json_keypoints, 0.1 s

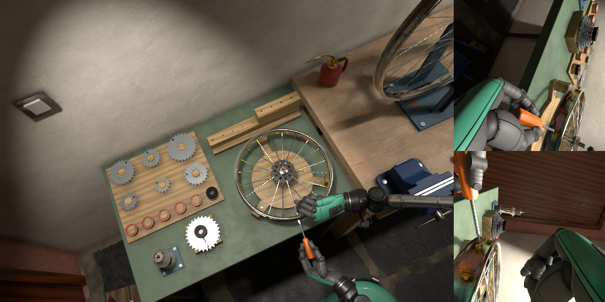R 554 -23 148, 83 36 -42, -24 92 31, 0, tips 21 44 80, 18 48 124, 6 44 75, -10 40 66, -23 39 60. L 437 19 55, 94 -27 19, -31 -57 76, 11, tips 15 -32 124, 24 -58 125, 6 -58 125, -10 -43 56, -22 -42 51. Base. Camera 387 207 1181, 39 -13 -91, -54 -83 -11
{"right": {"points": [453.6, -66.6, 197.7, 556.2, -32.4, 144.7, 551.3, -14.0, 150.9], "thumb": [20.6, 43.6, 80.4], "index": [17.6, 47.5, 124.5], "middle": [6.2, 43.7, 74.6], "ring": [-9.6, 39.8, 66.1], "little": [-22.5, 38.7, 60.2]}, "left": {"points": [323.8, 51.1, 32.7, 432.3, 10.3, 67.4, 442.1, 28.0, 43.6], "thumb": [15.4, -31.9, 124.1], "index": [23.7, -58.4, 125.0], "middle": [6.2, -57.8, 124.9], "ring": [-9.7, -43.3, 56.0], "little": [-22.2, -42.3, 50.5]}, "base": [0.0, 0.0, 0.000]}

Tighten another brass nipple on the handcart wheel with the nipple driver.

{"right": {"points": [453.6, -66.6, 197.7, 556.1, -32.4, 144.7, 551.2, -14.0, 150.8], "thumb": [20.6, 43.7, 79.9], "index": [17.3, 48.1, 124.3], "middle": [6.2, 43.7, 74.5], "ring": [-9.7, 40.0, 66.7], "little": [-22.5, 38.7, 60.1]}, "left": {"points": [320.7, 51.6, 31.9, 431.3, 14.8, 62.3, 437.2, 24.5, 45.9], "thumb": [16.7, -51.9, 117.2], "index": [20.9, -46.0, 120.1], "middle": [5.9, -50.5, 121.7], "ring": [-9.8, -43.4, 56.0], "little": [-21.9, -42.4, 50.4]}, "base": [-0.1, 0.0, 0.000]}
